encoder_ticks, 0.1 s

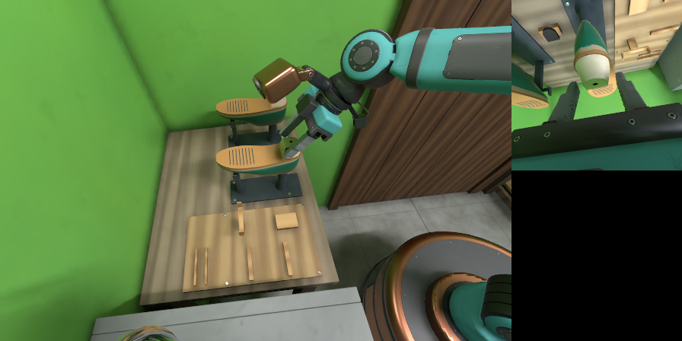R joints 39 -4 110 35 50 -61, 618 -331 184, 62 6 -78, -9 100 1, 56. Camera 682 50 593, 3 -60 -80, -100 3 -6
2497,2000,3302,2445,2623,1352,56

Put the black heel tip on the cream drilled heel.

2500,2002,3264,2430,2654,1374,56
